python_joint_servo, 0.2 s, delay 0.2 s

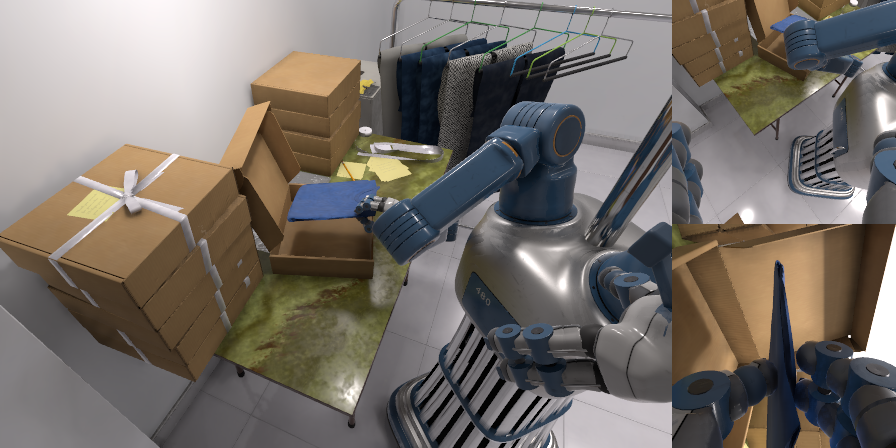R joints -6 106 -42 133 51 -102 68, 293 -405 224, 73 -67 -12, -4 -21 98, 9, tips 0 -14 114, 15 17 116, -15 16 116. L joints -6 0 -21 107 29 79 -11, 370 190 625, 5 -75 -67, -98 -15 10, 115, tips 0 72 116, 15 -71 117, -15 -71 117. Torso joints 357. Camera 634 289 931, -25 -67 -70, -93 37 -2
right.servo_j([-0.111, 1.853, -0.728, 2.328, 0.885, -1.779, 1.179])
right.gripper.move(0.009)
right.move_thumb(0.000, -0.014, 0.114)
right.move_index(0.015, 0.017, 0.116)
right.move_middle(-0.015, 0.016, 0.116)
left.servo_j([-0.111, 0.002, -0.372, 1.870, 0.498, 1.382, -0.198])
left.gripper.move(0.115)
left.move_thumb(0.000, 0.072, 0.116)
left.move_index(0.015, -0.071, 0.117)
left.move_middle(-0.015, -0.071, 0.117)
torso.move(0.357)

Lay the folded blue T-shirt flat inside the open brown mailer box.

right.servo_j([0.032, 1.868, -0.877, 2.198, 0.689, -1.719, 1.300])
right.gripper.move(0.000)
right.move_thumb(-0.001, -0.003, 0.107)
right.move_index(0.017, -0.003, 0.101)
right.move_middle(-0.014, -0.002, 0.103)
left.servo_j([-0.110, 0.001, -0.372, 1.870, 0.497, 1.383, -0.199])
